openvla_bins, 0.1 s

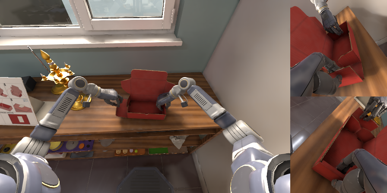R 116 83 708, 6 64 77, -100 4 5, 3, tips 15 33 124, 21 51 124, 6 51 124, -10 43 56, -22 41 52. L -184 55 663, 8 62 78, -96 25 -9, 0, tips 16 -53 118, 21 -62 127, 3 -69 122, -10 -40 66, -22 -39 60. Base. Head 0 50. Camera 632, 0 -64 -77

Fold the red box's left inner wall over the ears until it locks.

128 128 128 128 128 128 0 128 128 128 128 128 128 128 128 128 128 128 128 128 128 128 136 125 125 125 120 134 0 128 128 128 128 128 128 128 128 128 128 128 128 128 128 128 128 128 128 128 128
